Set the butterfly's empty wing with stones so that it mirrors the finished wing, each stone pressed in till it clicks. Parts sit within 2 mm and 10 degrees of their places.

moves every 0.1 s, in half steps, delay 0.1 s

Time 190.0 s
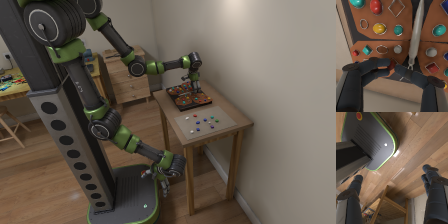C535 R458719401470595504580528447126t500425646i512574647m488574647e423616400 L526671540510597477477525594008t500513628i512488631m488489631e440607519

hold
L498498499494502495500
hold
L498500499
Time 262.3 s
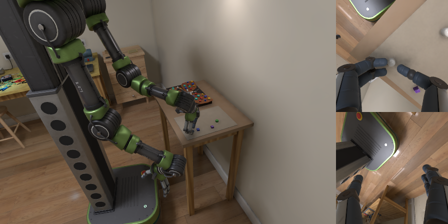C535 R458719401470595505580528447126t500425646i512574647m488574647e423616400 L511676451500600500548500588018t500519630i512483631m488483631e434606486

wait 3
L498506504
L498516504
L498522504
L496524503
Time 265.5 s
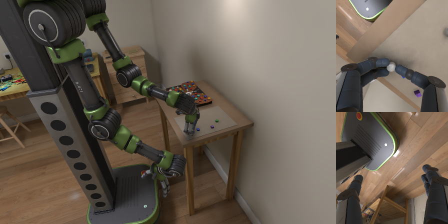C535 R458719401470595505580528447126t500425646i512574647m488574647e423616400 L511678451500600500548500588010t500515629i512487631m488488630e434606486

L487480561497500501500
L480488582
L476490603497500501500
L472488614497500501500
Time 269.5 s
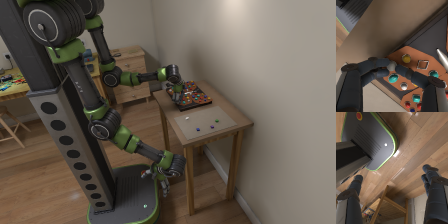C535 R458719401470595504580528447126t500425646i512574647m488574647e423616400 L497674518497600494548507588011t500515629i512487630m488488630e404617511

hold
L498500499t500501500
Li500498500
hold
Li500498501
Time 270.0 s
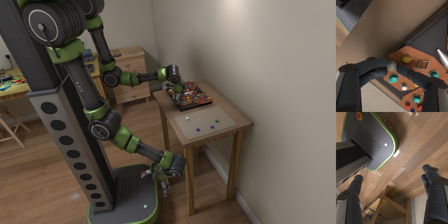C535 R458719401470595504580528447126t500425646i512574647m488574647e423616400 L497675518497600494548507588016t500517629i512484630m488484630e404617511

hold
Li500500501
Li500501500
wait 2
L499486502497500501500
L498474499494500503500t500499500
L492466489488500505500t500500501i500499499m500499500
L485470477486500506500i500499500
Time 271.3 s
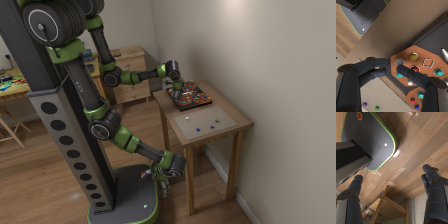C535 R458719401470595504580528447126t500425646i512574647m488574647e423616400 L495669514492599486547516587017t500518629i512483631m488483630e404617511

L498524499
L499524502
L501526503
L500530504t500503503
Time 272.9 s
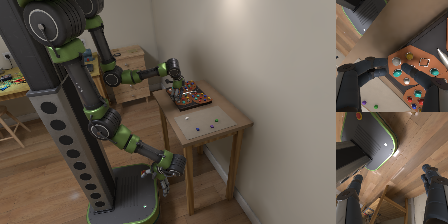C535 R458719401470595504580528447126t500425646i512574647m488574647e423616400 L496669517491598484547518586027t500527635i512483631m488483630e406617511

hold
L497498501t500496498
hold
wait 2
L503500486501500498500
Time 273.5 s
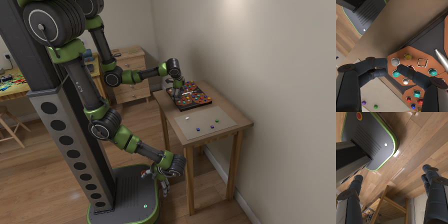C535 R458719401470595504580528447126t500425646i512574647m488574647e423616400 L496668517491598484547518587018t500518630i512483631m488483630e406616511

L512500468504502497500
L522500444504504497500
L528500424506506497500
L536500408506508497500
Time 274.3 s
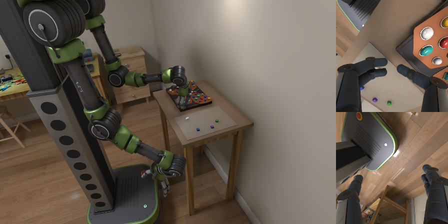C535 R458719401470595504580528447126t500425646i512574647m488574647e423616400 L505671493494599491552510585018t500518630i512483631m488483630e416615506

L543530387505508494500
L543518387505508494500
L542508389505508494500
L540504397505506496500
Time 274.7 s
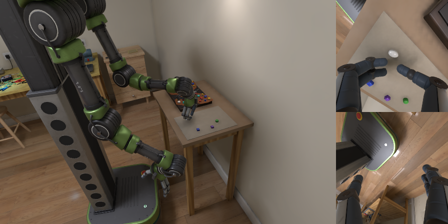C535 R458719401470595504580528447126t500425646i512574647m488574647e423616400 L513675474497600495556506582018t500518630i512483631m488483630e427612498

L535502406505506496500
L529502423505506496500
L523502438505506496500
L516502456505504496500
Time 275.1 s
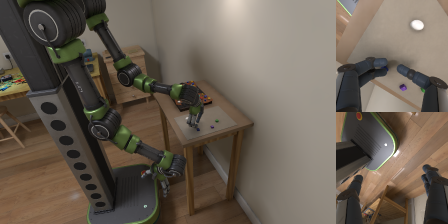C535 R458719401470595505580528447126t500425646i512574647m488574647e423616400 L518676461498600498559502581018t500518630i512483631m488483630e434608492

L510500472504504497500
L503500486
L500500496
hold
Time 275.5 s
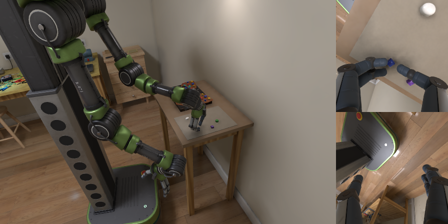C535 R458719401470595505580528447126t500425646i512574647m488574647e423616400 L520676456500600500560500580018t500518630i512483631m488483630e437605487

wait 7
L498498504
hold
hold
hold
L497506501
L498514499498502499500
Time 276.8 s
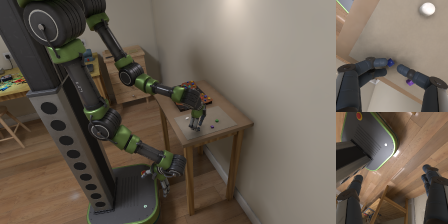C535 R458719401470595505580528447126t500425646i512574647m488574647e423616400 L520677456500600500561500580018t500518630i512483631m488483630e437605487

L498522499
L500524500
L499520502
L499514502
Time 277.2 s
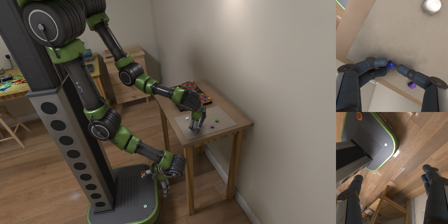C535 R458719401470595505580528447126t500425646i512574647m488574647e423616400 L520680456500600500561500579018t500518630i512483631m488483630e438605487

L497508501
L497506501
L497506501500500500500
Lt500497501i500504500m500504501
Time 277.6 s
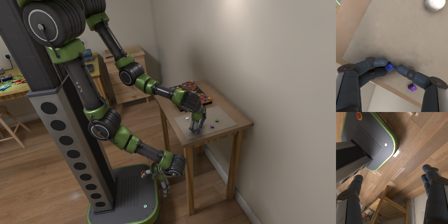C535 R458719401470595505580528447126t500425646i512574647m488574647e423616400 L520681456501600500561500579017t500517629i512483631m488483630e438605487

Lt500496501i500505500
L496504500t500496501i500505500m500505500
Lt500499500i500501499m500501499
Lt500499499i500501499m500501499
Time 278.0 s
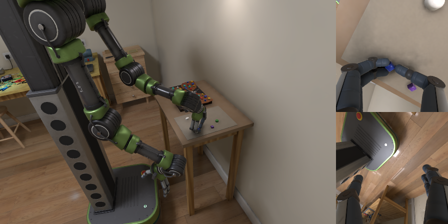C535 R458719401470595505580528447126t500425646i512574647m488574647e423616400 L521681456501600500561500579010t500514629i512487631m488487631e438605487

hold
Lt500498499i500502499m500502499
Lt500498500
hold
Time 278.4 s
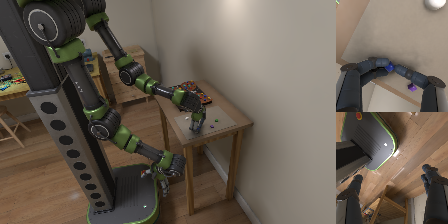C535 R458719401470595505580528447126t500425646i512574647m488574647e423616400 L521681456501600500561500579010t500514628i512487630m488487630e438605487

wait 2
L495500502
hold
L495498502
L497494501
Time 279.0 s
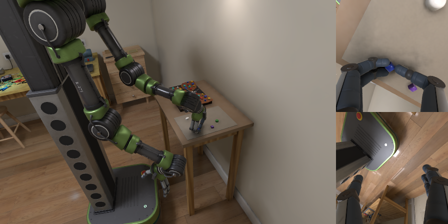C535 R458719401470595505580528447126t500425646i512574647m488574647e423616400 L520681456500600500561500579010t500514628i512487630m488487630e438605487

L497488501
L497480501
L498476504500498500500
L493474517500492500500
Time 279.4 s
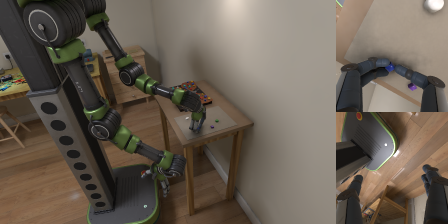C535 R458719401470595505580528447126t500425646i512574647m488574647e423616400 L520680456500600500561500579010t500514629i512487630m488487630e438605487

L491472536499484502500
L484480561497474501500
L480488582496466503500
L474492602495462502500
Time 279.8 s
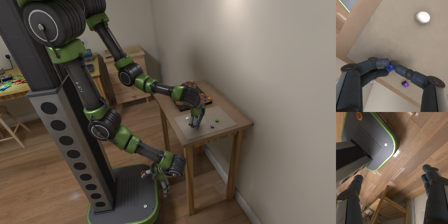C535 R458719401470595505580528447126t500425646i512574647m488574647e423616400 L519676460500600499555501583010t500514629i512487630m488487630e436607490

L471490613495462502500
L469486621495460502500
L468480623496460503500
L468470623496460503500
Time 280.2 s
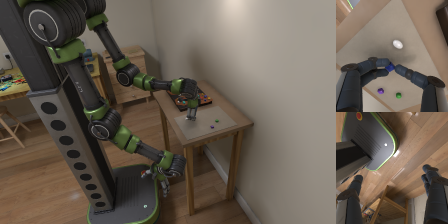C535 R458719401470595505580528447126t500425646i512574647m488574647e423616400 L515674478499600496536504593010t500514629i512487630m488487630e430611498

L468462623496460503500
L468470623495460502500
L468482623496460500500
L468494623496462500500
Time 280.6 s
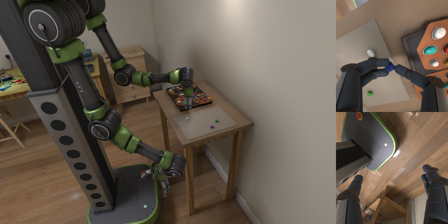C535 R458719401470595505580528447126t500425646i512574647m488574647e423616400 L509669501500600492510508599010t500514629i512487630m488487630e423614507

L467498620496460500500
L470502615496460500500
L471508604496460500500
L475510586496464500500
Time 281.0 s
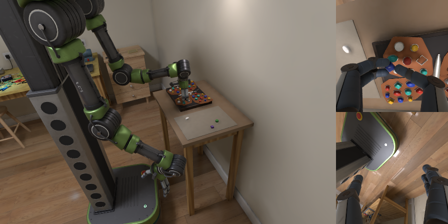C535 R458719401470595505580528447126t500425646i512574647m488574647e423616400 L505669521502599489487511599010t500514629i512487630m488487630e419615511

L480510569498466499500
L486508549498474499500
L491506531498480499500
hold
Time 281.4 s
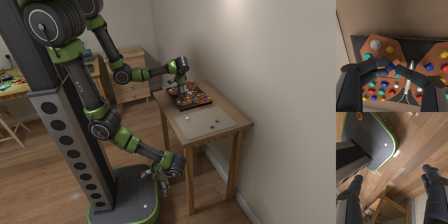C535 R458719401470595504580528447126t500425646i512574647m488574647e423616400 L502670531504599487471513595010t500514629i512487630m488487630e419615513

L497500505500494500500
L499500502
hold
hold
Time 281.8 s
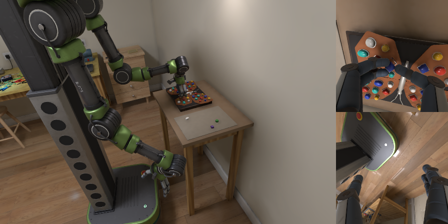C535 R458719401470595504580528447126t500425646i512574647m488574647e423616400 L501671533505599487466514593010t500514629i512487630m488487630e419615514

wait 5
L498498499
hold
hold
L498504499
L498510499
L498514499
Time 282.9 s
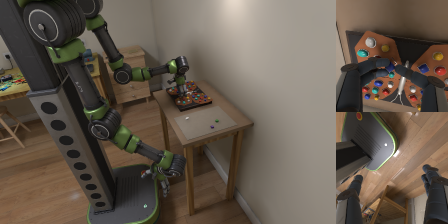C535 R458719401470595504580528447126t500425646i512574647m488574647e423616400 L502671533505599487466514593010t500514629i512487630m488487630e419615514

L500514500
L500512500
L500510500t500498499i500501500m500501500
L497506501
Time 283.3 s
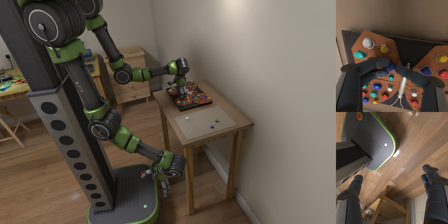C535 R458719401470595504580528447126t500425646i512574647m488574647e423616400 L502674533505599487466514593010t500514629i512487630m488487631e419615514

hold
L497500501t500499500i500501500m500501500
L498500499t500501501i500499500m500499500
Lt500503501i500498500m500498500
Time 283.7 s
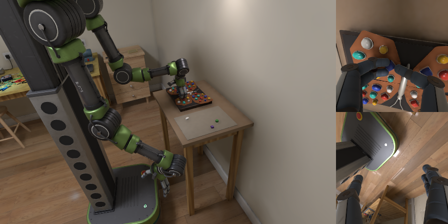C535 R458719401470595504580528447126t500425646i512574647m488574647e423616400 L502674533505599487466514593009t500513629i512487631m488487631e419615514

Lt500504500i500497500m500497500
hold
hold
hold
hold
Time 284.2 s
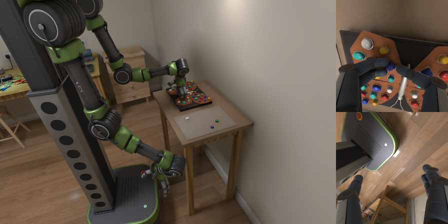C535 R458719401470595504580528447126t500425646i512574647m488574647e423616400 L502674533505599487466514593016t500517628i512484631m488484631e419615514

Lt500501500
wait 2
L497486501498502499500
L499474497t500501501
L505466487496500498500t500500501i500499500m500499500
L508470472494500499500
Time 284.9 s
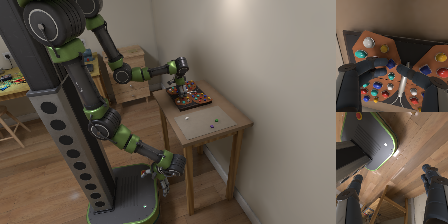C535 R458719401470595504580528447126t500425646i512574647m488574647e423616400 L502672533505599487466514593017t500518629i512484631m488484631e419615514

L510482467
L509496471
L506508480498500499500
L502516492
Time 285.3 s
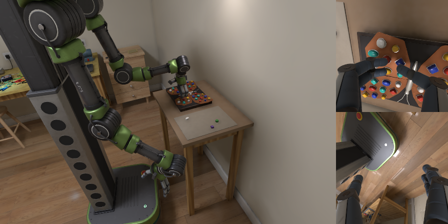C535 R458719401470595504580528447126t500425646i512574647m488574647e423616400 L504670528506599484466517593017t500518629i512483631m488483631e420614513

L498522499
L496524503
L495526504t500501501
L495530504t500503503
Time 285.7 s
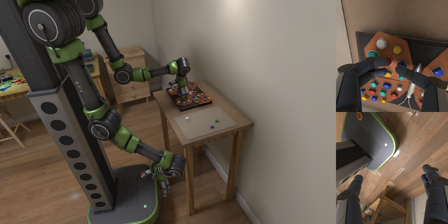C535 R458719401470595505580528447126t500425646i512574647m488574647e423616400 L504672528506599484466517593013t500514626i512483631m488483631e420614513

L495528504t500506505
Lt500508506
Lt500510507
L496520500t500511508
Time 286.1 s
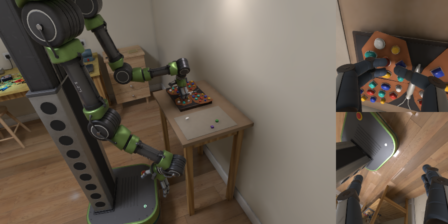C535 R458719401470595505580528447126t500425646i512574647m488574647e423616400 L504673528507599485466517593012t500512625i512483630m488483631e420614513

L497500496t500513509
L497480496t500514510
L494472503t500515510
L487474516t500513507
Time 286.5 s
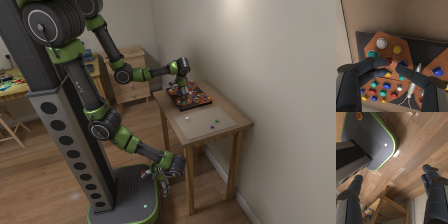C535 R458719401470595505580528447126t500425646i512574647m488574647e423616400 L504671528506599484466517593017t500517630i512483631m488483631e420614513

L482482522
L483490520t500500499
L489494512t500493496
Lt500492495
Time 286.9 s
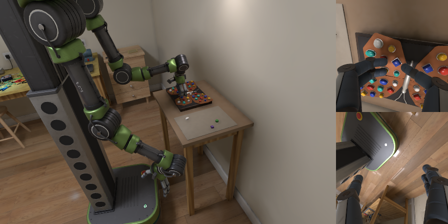C535 R458719401470595504580528447126t500425646i512574647m488574647e423616400 L502668531506598484466517593026t500526634i512483631m488483631e419615514

Lt500494497
Lt500497498
hold
hold
L489482499502500501500t500508500i500492500m500492500
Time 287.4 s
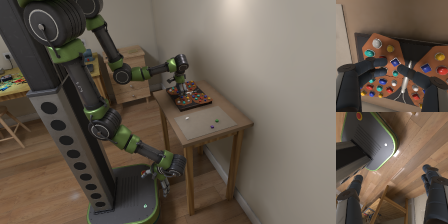C535 R458719401470595504580528447126t500425646i512574647m488574647e423616400 L502668531506598484466517593019t500519630i512483631m488483631e418615514

L481464497504500502500t500516502i500483502m500483502
L468450492505500503500t500519508i500480508m500480508
L457446491506500501500i500486507m500486507
L446444488508500502500
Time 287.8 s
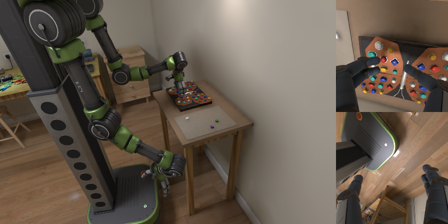C535 R458719401470595504580528447126t500425646i512574647m488574647e423616400 L498663531505599486466515593052t500535635i512466636m488466636e417615513

L439444487509502500500
L436446485511506497500
L435446486513508493500
L435446486514510489500
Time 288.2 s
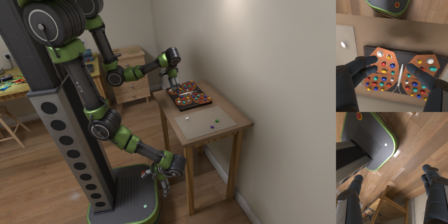C535 R458719401470595504580528447126t500425646i512574647m488574647e423616400 L488653528507599492469510594060t500539638i512462638m488462639e406616512

L435446486514512489500
L438446486515512488500
L443446488514512489500
L454446489516512490500
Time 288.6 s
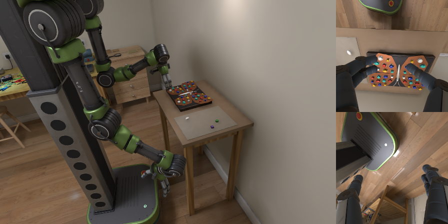C535 R458719401470595504580528447126t500425646i512574647m488574647e423616400 L478644526513599500475503597060t500539638i512462638m488462639e393616512

L462448491516512490500
L472460492513510493500
L481474497509506496500
L489488499
